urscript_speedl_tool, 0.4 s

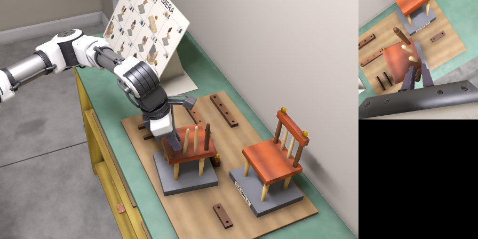R 7 829 767, 36 93 3, 8 0 -100, 17. Base. Camera 1020, 1 70 72, 100 -2 0

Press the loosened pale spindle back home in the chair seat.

speedl(in_tool([0.008, -0.005, 0.005, 0.09, -0.23, -0.27]), a=5)
rq_move(198)
set_base([0.000, 0.000, 0.000])
